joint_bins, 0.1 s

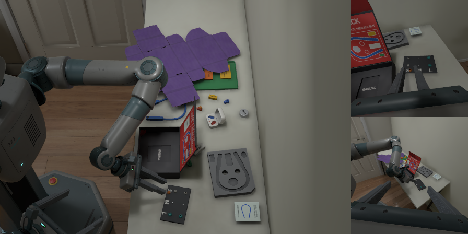R joints 61 59 -12 124 -64 82 1, 476 -221 317, 27 81 -52, 93 -36 -8, 128. L joints 99 14 -106 122 -128 100 124, 611 42 56, 69 19 -69, 26 -97 0, 30. Torso joints 576. Base. Camera 964 -679 1531, -22 56 -80, 95 32 -4

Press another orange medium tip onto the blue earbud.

128 128 128 128 128 128 128 255 127 129 127 126 126 126 126 45 128 128 128 128
